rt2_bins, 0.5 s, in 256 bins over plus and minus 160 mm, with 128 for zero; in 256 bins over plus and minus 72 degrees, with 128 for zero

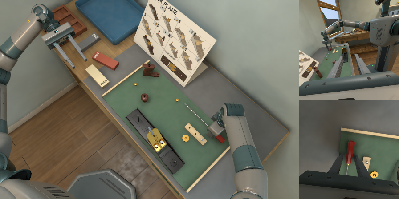R 710 -321 25, 0 0 -100, -97 24 0, 46. L 565 318 250, -27 -92 -28, -96 28 0, 48. Base. Camera 324 -221 1012, 32 23 -92, 57 -82 0

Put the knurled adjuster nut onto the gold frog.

0 117 137 169 128 128 143 157 128 128 128 128 128 128 160 128 128 128
